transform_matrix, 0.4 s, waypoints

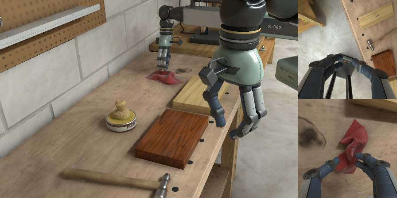R 462 -663 53, 16 20 -97, 62 74 26, 36, tips 0 -28 146, 12 26 146, -12 26 147. L 689 213 307, 2 -1 -100, 32 -95 2, 21, tips 0 20 145, 12 -18 146, -12 -18 146. Camera 969 613 615, -28 -84 -47, -94 34 -5
right matrix: -0.766 0.622 0.161 0.462 0.643 0.739 0.202 -0.663 0.007 0.258 -0.966 0.053; gripper: 0.036; thumb: 0.000 -0.028 0.146; index: 0.012 0.026 0.146; middle: -0.012 0.026 0.147
left matrix: 0.947 0.321 0.016 0.689 0.321 -0.947 -0.013 0.213 0.011 0.017 -1.000 0.307; gripper: 0.021; thumb: 0.000 0.020 0.145; index: 0.012 -0.018 0.146; middle: -0.012 -0.018 0.146

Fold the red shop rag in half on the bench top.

right matrix: -0.712 0.676 0.192 0.455 0.702 0.684 0.197 -0.668 0.002 0.274 -0.962 0.079; gripper: 0.037; thumb: 0.000 -0.027 0.145; index: 0.012 0.027 0.146
left matrix: 0.947 0.321 0.016 0.690 0.321 -0.947 -0.012 0.213 0.012 0.017 -1.000 0.306; thumb: 0.000 0.019 0.145; index: 0.012 -0.019 0.146
